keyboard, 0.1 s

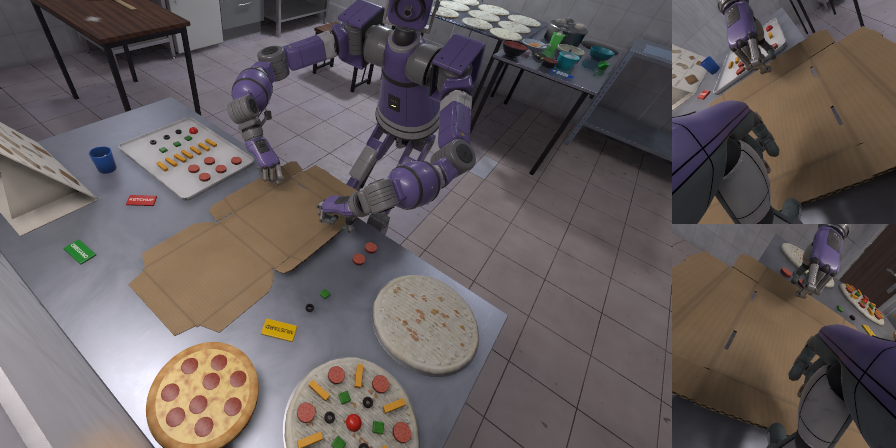R -118 732 857, 4 100 -5, 64 -6 -77, 32, tips 16 13 109, 16 77 108, 6 44 74, -10 40 66. L 84 733 688, -5 100 3, 86 6 -50, 32, tips 16 -14 109, 16 -77 107, 6 -43 74, -10 -40 66. Base. Camera 759, 9 72 68, 99 -12 0

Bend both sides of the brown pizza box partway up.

R> d1 r2 s1 i1 j1 x13 L> a1 r2 w1 k1 l1 x13
